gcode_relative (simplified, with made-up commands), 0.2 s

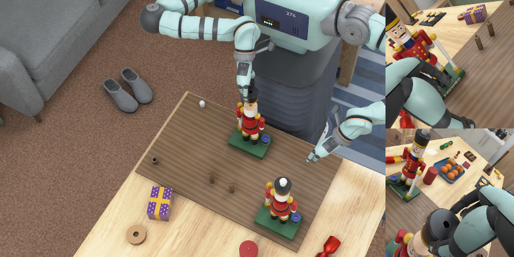R 365 9 332, -3 21 -98, 99 13 -1, 28, tips 12 12 104, 13 66 105, 5 38 53. L 396 261 182, -9 -24 -97, -94 34 0, 41, tips 12 -3 105, 13 -76 106, 6 -36 62. Base. Camera 1242 452 1755, -41 -32 -85, -50 86 -9

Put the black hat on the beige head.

T1 G91 G1 X0.3 Y-0.2 Z-22.3 A0.0 B0.0 C0.0 S12.8
